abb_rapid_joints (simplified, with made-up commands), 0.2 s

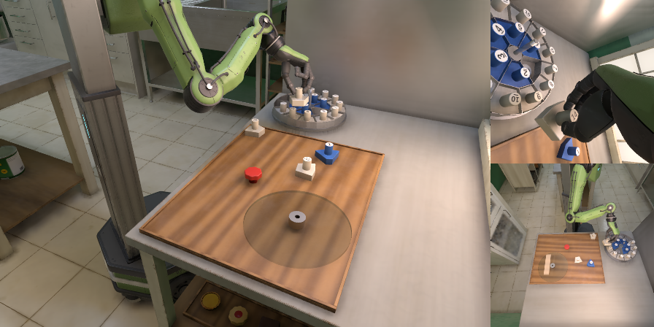R joints 1 38 128 -99 18, 426 -392 154, -11 -45 -88, 96 -29 3, 16, tips 15 31 124, 24 62 125, 6 62 125, -10 42 57. Torso joints 725. Base. Camera -265 -1182 568, 44 71 -56, 85 -53 -1
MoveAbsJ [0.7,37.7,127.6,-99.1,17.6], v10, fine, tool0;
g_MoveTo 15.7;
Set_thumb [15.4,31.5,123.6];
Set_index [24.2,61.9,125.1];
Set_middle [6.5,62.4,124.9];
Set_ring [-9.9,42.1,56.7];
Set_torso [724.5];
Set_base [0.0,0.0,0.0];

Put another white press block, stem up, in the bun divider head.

MoveAbsJ [8.4,32.0,122.3,-97.4,6.4], v300, fine, tool0;
g_MoveTo 1.1;
Set_thumb [17.1,45.9,119.1];
Set_index [22.5,54.0,123.0];
Set_middle [6.2,55.8,122.4];
Set_ring [-9.9,43.0,55.7];
